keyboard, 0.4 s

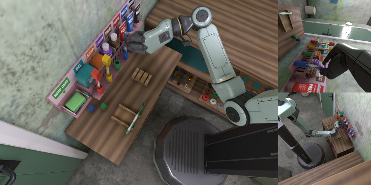R 12 614 452, -79 48 37, -49 -16 -86, 5, tips 19 39 148, 21 74 150, 8 52 88, -14 48 79. Camera 1654, 7 93 37, 100 -7 0

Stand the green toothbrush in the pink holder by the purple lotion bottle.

> d17 f28 s30 k9 e11 l4 x5 thumb 1 3 -1 index 1 -4 -1 middle 0 0 1
